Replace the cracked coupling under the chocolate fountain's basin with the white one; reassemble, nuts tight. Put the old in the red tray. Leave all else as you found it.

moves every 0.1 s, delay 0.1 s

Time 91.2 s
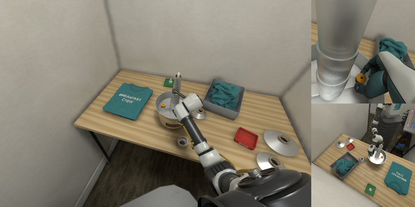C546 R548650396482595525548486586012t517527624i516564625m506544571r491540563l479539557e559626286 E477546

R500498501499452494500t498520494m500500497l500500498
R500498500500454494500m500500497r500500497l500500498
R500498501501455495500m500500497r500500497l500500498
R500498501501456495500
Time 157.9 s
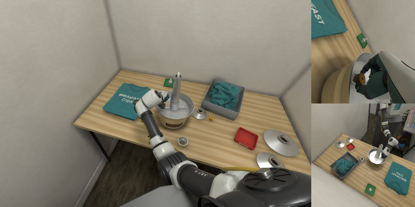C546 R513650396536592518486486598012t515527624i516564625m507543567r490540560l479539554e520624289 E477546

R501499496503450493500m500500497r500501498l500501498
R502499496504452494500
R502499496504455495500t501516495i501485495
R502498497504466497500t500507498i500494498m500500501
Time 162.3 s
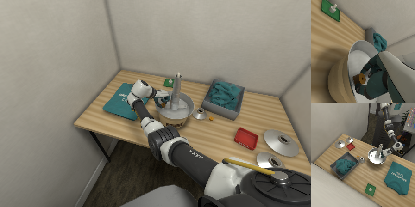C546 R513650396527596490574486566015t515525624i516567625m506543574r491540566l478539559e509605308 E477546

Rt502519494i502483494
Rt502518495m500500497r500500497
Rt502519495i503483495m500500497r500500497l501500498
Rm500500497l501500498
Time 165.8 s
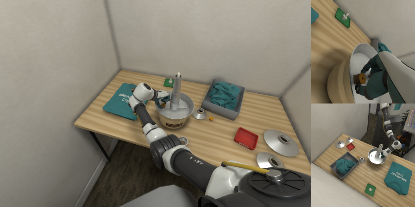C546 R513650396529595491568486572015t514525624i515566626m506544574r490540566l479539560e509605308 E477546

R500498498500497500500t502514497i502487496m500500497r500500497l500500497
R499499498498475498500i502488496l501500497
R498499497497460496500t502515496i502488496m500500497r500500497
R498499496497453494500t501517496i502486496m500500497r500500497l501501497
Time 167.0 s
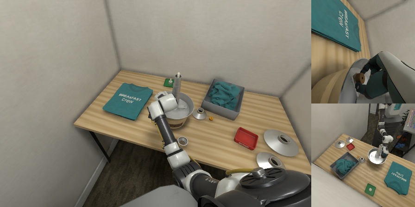C546 R513650396527588538438486577012t516528624i516565625m507544564r491541557l479540552e533628285 E477546

R501498498502484499500t500499500i500501500m500500501r500499501l500500501
R499498500499508501500t500497500i500503500
R497499501496529503500t499496500i500503500
R496499502495542504500
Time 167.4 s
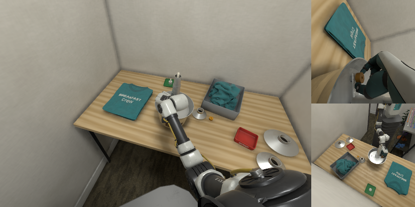C546 R513649396521587545424486564015t516526624i516568625m507544565r491540558l479540553e536628285 E477546

R497499502496548505500m500500501r500500501
R498498502497551506500i499502500m500499505r500500502l500500503
R499498503498553506500t499499500m500500506r499501505
R499498503500553506500m500500506r499500504l500499503
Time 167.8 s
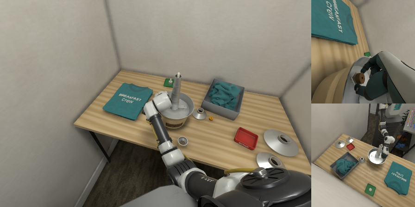C546 R513650396534591524471486595018t516524624i516569625m507544566r491540559l479540554e524626287 E477546

R500497503501553506500i500501500m500500502r500499503l500500502
R500497502502553506500t500504500i500495500m500500504r500500504l501499504
R501496501503550505500
R501497499504543504500i500495500
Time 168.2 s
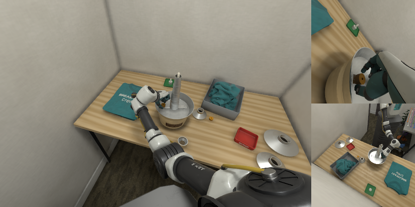C546 R513650396533594498543487589019t515523624i515570626m507543572r490539564l478540557e513614300 E477546

R501497499503526502500t500501500i500498499
R501497499501506500500t501508499i501493498m500500498r500500498l500500498
R500498498498483498500t502515496i502486495m500500497r500500497
R498499497497466497500t502520494i502483494l501500497
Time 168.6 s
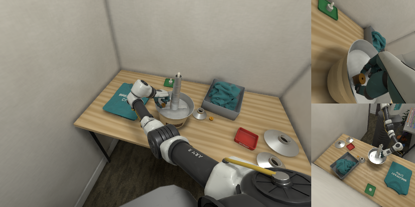C546 R513649396528596490574486566015t515525624i515565625m507544574r490540566l479539559e509604308 E477546

R498499496497455495500i502485495m500500497r500500497l501501497
R499498496498451494500t501519495i503483495m500500497r500500497
R499498496499449493500t500518495m500500497l500500498
R500499496500448493500m500500497r500500497l500500498
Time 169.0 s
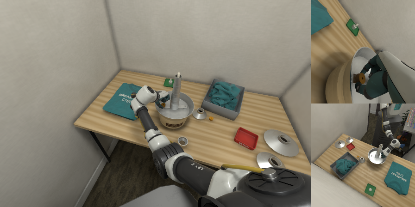C546 R513649396535593503527487595012t516527624i515565625m507544570r490540562l479540556e514618296 E477546

R500499496502449493500m500500497l500500498
R501499496503449494500
R502499496504451494500i502482494m500500497r500501498l500501498
R502499496504453495500
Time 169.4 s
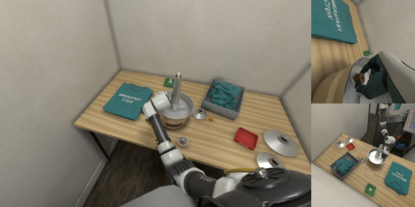C546 R513649396533590530457486589012t516528624i516565625m507544567r490540559l479540553e527627286 E477546

R502498497503462496500t499509498i501490498m500500499r500500499l500500499
R501498498502476498500t500499500i501500500m500500502r500499501l500499501
R500498499500498501500t500497500i501502500m500500502
R498499501497522503500t499496500i500503500
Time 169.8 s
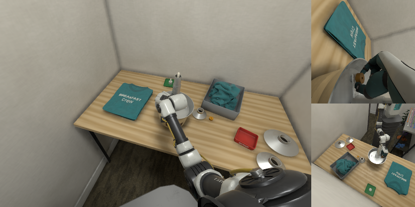C546 R513649395518586548418486555013t517527624i516567626m507544566r490540558l478540553e541628286 E477546

R496499501496538504500i500502500
R496498502496546505500
R497498502497549506500t499499500i500502500m500500503r500500502l501500502
R498498503498551506500t499499500m499500505l501499503
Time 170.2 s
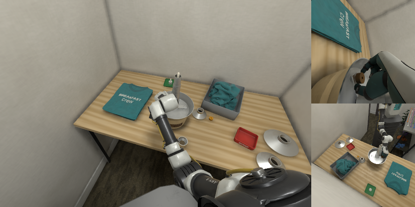C546 R513649396530589533449486585018t517524624i516569626m507544567r490540559l478540553e529627286 E477546

R499498503499553506500m499500506r500500505l501498503
R500498503500553506500r500501504l500499503
R500498502501553506500t499504501i499495500m500500503r500501505l500500504
R501497501503551506500l500501503
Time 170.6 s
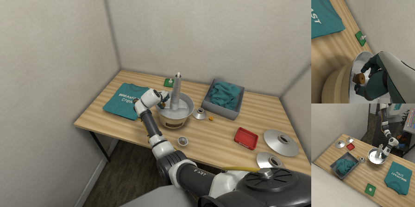C546 R513650396535594503527487595019t516523624i516571626m506544573r491540564l479538557e513616298 E477546

R501496501504547505500i499494500
R501496500503534503500t500502499i500497499
Rt501508498i501493498m500500499r499500498l500500499
R500498498500504500500t502514496i502489496m500500497r500500497l500500497
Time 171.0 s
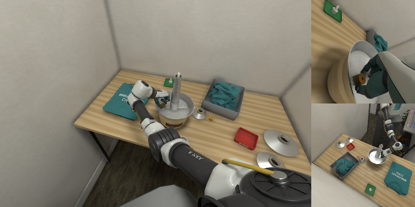C546 R513649396527596489574486566015t514525625i515566625m506543574r491540566l479539560e509604309 E477546

R500498498t503518495i503485495l501500497
Rt503520494i503483494m500500497r500500497
R499497499500495500500m500500497r500500497l501501497
R498497499499480498500t502520494i502482494m500500497
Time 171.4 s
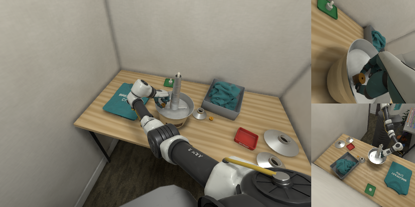C546 R513649396527596489575486565012t515527624i516564625m506544571r490540563l479539557e509604309 E477546

R498497498498464496500m500500497r500500497
R498497497497454495500m500500497r500500497l500500498
R499497496498451494500
R499497496499449493500m500500497r500501497l500500498
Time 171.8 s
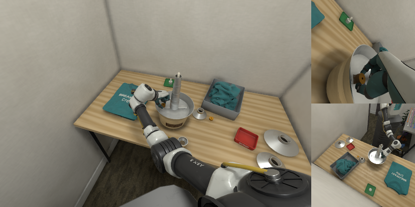C546 R513649396534594498542487590012t515527624i515564625m506544567r490540560l479540554e513615299 E477546

R499496495501449493500
R500496495502449493500
R501496495503449493500m500501498r499501499l500501499
R501495495504451494500
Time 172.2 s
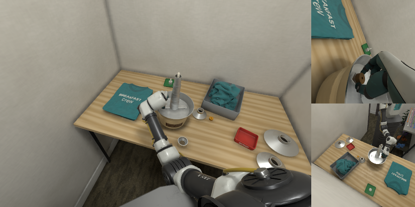C546 R513649396535591523472487595012t515527624i515565625m507544564r491541557l479540552e523625287 E477546

R502495496505454495500
R501496496504465497500t500519495r500501499l500501499
hold
R499500499499495500500
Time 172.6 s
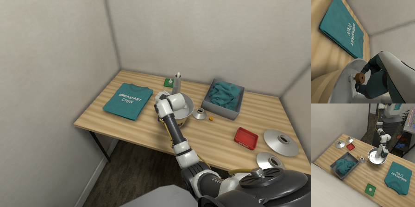C546 R513648396520586547422486561012t516528624i515565625m507545563r490542557l478541551e540628286 E477546

R499500499
hold
hold
R500498499t502518495i503483495r500501500
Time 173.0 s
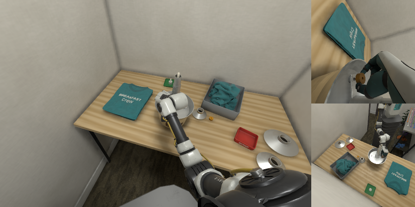C546 R513648396518587547419486557012t514528624i515565625m507545563r490542556l478542551e541628286 E477546

R500495499500501500500
R500491500500503500500
R498488500500506501500t502517495
R497488500500510501500t502516495i502484495
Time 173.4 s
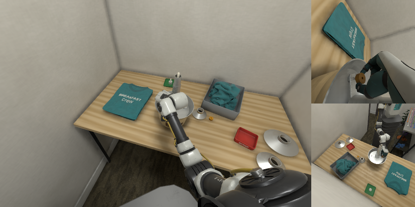C546 R513646396519587546421486559012t514528624i516565625m507545563r490543556l478542551e540628287 E477546

R496490499499514501500t502515495i502485495
R496492500499517502500t501510497i501490497
R495493500499519502500t501508498i501492498
R495493500499519502500t502510498i501491498
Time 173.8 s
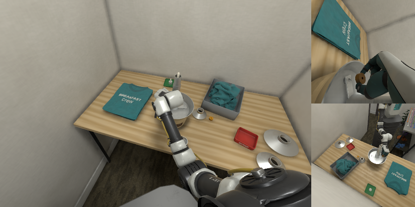C546 R512643396524588541432485572013t514527624i515564625m507545563r490543556l478542551e534628286 E477546

R495493500499520502500
R496493500499520502500
R496493500498519502500
R497492500499519502500t501511498i502489497
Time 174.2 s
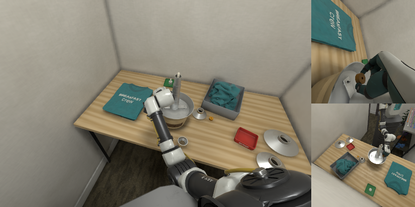C546 R511641396532589532455485588013t515527624i515565625m507545563r490543556l478542551e525626287 E477546

R497493500499519502500t501511497
R497494500499518502500t501512497
R496494501499516502500
R497495500499512501500
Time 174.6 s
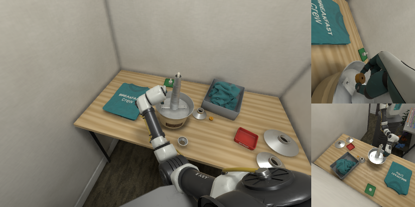C546 R510639396536591521480485597013t515527624i516565625m507545563r490543556l478542551e518623290 E477546

R498495499499508500500
R499497498500504500500
hold
hold
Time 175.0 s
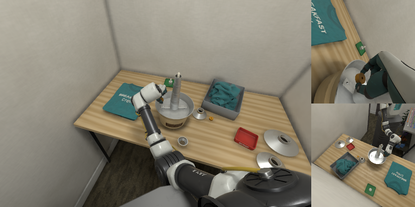C546 R509638396537592516492486599013t514527624i516565625m507545563r490543556l478542551e515620292 E477546

R500498499500500500500
hold
R498496500500498500500
R496493501500496500500
R494488504499491500500
